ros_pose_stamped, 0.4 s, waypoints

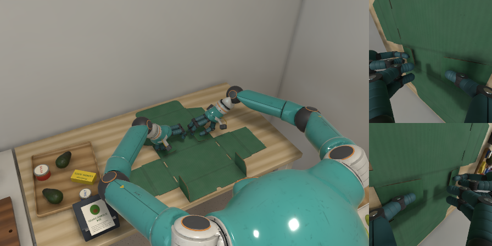R 616 -111 40, 13 65 -74, -11 76 64, 58, tips 0 -37 136, 12 38 139, -12 38 139. L 614 -11 41, 15 -66 -74, 12 75 -65, 57, tips 0 36 136, 12 -38 138, -12 -38 138. Base. Camera -254 446 1028, 64 -37 -67, -48 -88 3
right_pose: {position: {x: 0.6157, y: -0.1115, z: 0.0397}, orientation: {x: -0.029, y: 0.934, z: 0.348, w: 0.083}}
right_gripper: {position: 0.0578}
right_thumb: {thumb_x: 0.0000, thumb_y: -0.0369, thumb_z: 0.1359}
right_index: {index_x: 0.0115, index_y: 0.0380, index_z: 0.1389}
right_middle: {middle_x: -0.0115, middle_y: 0.0380, middle_z: 0.1389}
left_pose: {position: {x: 0.6135, y: -0.0111, z: 0.0406}, orientation: {x: 0.030, y: 0.932, z: -0.349, w: 0.090}}
left_gripper: {position: 0.0569}
left_thumb: {thumb_x: 0.0000, thumb_y: 0.0359, thumb_z: 0.1359}
left_index: {index_x: 0.0115, index_y: -0.0381, index_z: 0.1381}
left_middle: {middle_x: -0.0115, middle_y: -0.0381, middle_z: 0.1381}
base: {forward: 0.0000, left: 0.0000, turn_left: 0.000}

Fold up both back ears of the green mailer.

right_pose: {position: {x: 0.6136, y: -0.1204, z: 0.0683}, orientation: {x: -0.024, y: 0.932, z: 0.351, w: 0.082}}
right_gripper: {position: 0.0686}
right_thumb: {thumb_x: 0.0000, thumb_y: -0.0477, thumb_z: 0.1388}
right_index: {index_x: 0.0115, index_y: 0.0383, index_z: 0.1389}
right_middle: {middle_x: -0.0115, middle_y: 0.0383, middle_z: 0.1389}
left_pose: {position: {x: 0.6104, y: -0.0025, z: 0.0678}, orientation: {x: 0.026, y: 0.938, z: -0.338, w: 0.074}}
left_gripper: {position: 0.0619}
left_thumb: {thumb_x: 0.0000, thumb_y: 0.0410, thumb_z: 0.1381}
left_index: {index_x: 0.0115, index_y: -0.0384, index_z: 0.1382}
left_middle: {middle_x: -0.0115, middle_y: -0.0384, middle_z: 0.1382}
